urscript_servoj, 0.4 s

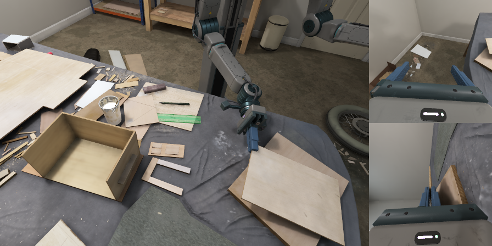R joints -6 -4 86 -96 -30 -2, 577 -312 97, 86 -49 -13, -19 -7 -98, 5. L joints 11 8 93 28 -47 147, 699 247 189, 83 -25 -50, -37 -91 -17, 110. Torso joints 883. Camera 795 -661 586, -59 30 -75, 40 91 6
servoj([-0.1107, -0.0671, 1.5094, -1.6758, -0.5221, -0.0413]) # right
rq_move(244) # right
servoj([0.2002, 0.1446, 1.6293, 0.4823, -0.8244, 2.5718]) # left
rq_move(0) # left
set_torso([0.883])

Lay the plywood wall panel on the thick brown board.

servoj([-0.1585, -0.0548, 1.5524, -1.6882, -0.4017, -0.0141]) # right
rq_move(255) # right
servoj([0.1993, 0.1448, 1.6309, 0.4820, -0.8247, 2.5724]) # left
